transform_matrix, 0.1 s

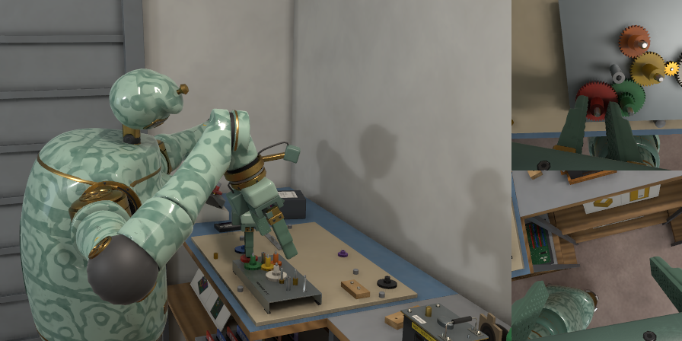R 399 -293 316, 39 14 -91, 34 -94 0, 110. L 347 244 82, 0 0 -100, 9 -100 0, 20. Base. Camera 361 -1271 680, 0 97 -24, 100 0 0
right matrix: 0.857 0.340 0.387 0.399 0.311 -0.940 0.138 -0.293 0.411 0.002 -0.912 0.316; gripper: 0.110
left matrix: 0.996 0.092 0.005 0.347 0.092 -0.996 -0.001 0.244 0.005 0.002 -1.000 0.082; gripper: 0.020
base: 0.000 0.000 0.000

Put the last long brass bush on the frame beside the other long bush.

left matrix: 0.996 0.092 0.006 0.348 0.092 -0.996 -0.001 0.251 0.006 0.002 -1.000 0.101
